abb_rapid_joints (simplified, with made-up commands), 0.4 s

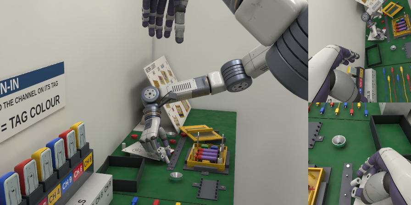R joints 46 25 -51 50 91 -83 -53, 525 -169 31, -51 6 -86, 30 95 -12, 12, tips 15 28 125, 15 65 126, 6 43 75, -10 40 66, -21 39 59. L joints 76 68 -41 111 112 -91 -17, 441 270 479, 0 0 -100, -42 91 0, 96, tips 15 12 123, 21 -106 124, 4 -106 125, -13 -107 122, -28 -104 102. Torso joints 762. Base. Camera 307 1038 538, 20 -95 -25, -98 -22 2
T_ROB_R: MoveAbsJ [45.7,24.7,-50.6,49.6,90.6,-82.6,-52.8], v10, fine, tool0;
T_ROB_R: g_MoveTo 11.7;
T_ROB_R: Set_thumb [14.9,27.6,124.8];
T_ROB_R: Set_index [15.0,65.4,125.9];
T_ROB_R: Set_middle [6.3,43.2,74.5];
T_ROB_R: Set_ring [-9.7,40.1,65.7];
T_ROB_R: Set_little [-21.1,39.0,59.2];
T_ROB_L: MoveAbsJ [76.4,67.8,-40.8,111.0,111.5,-90.7,-17.0], v10, fine, tool0;
T_ROB_L: g_MoveTo 96.0;
T_ROB_L: Set_thumb [15.0,12.0,123.1];
T_ROB_L: Set_index [21.1,-105.7,124.2];
T_ROB_L: Set_middle [4.0,-106.2,125.3];
T_ROB_L: Set_ring [-12.5,-106.9,121.5];
T_ROB_L: Set_little [-28.1,-104.4,102.2];
Set_torso [762.0];
Set_base [0.0,0.0,0.0];

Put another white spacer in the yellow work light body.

T_ROB_R: MoveAbsJ [45.5,24.7,-50.7,49.9,90.3,-82.2,-52.8], v10, fine, tool0;
T_ROB_R: g_MoveTo 2.0;
T_ROB_R: Set_thumb [14.8,34.6,124.8];
T_ROB_R: Set_index [16.0,58.4,125.9];
T_ROB_R: Set_middle [6.2,43.1,74.5];
T_ROB_R: Set_ring [-9.8,40.4,65.4];
T_ROB_R: Set_little [-21.1,39.5,58.5];
Set_base [0.0,0.1,0.0];
